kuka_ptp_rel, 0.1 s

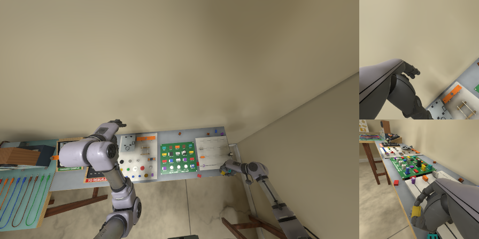R joints -26 32 97 77 -62 -46, 219 -306 44, -33 33 -89, 76 65 -4, 10, tips 13 29 124, 22 64 125, 5 44 67, -11 40 59, -27 38 54. L joints 8 -1 139 2 -106 -9, 428 265 373, 6 6 -100, -99 15 -5, 96, tips 15 12 123, 26 -105 124, 5 -106 125, -16 -106 122, -40 -102 103. Torso joints 738. Base. Head -6 64. Camera 221 -6 930, 43 -4 -90, -10 -100 0

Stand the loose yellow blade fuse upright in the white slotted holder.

R: PTP_REL {A1 -1.24, A2 0.26, A3 3.03, A4 -1.68, A5 1.84, A6 -0.48}
R: GRIP(0.0)
R: SET_middle({middle_x 0.0, middle_y 0.0, middle_z -1.0})
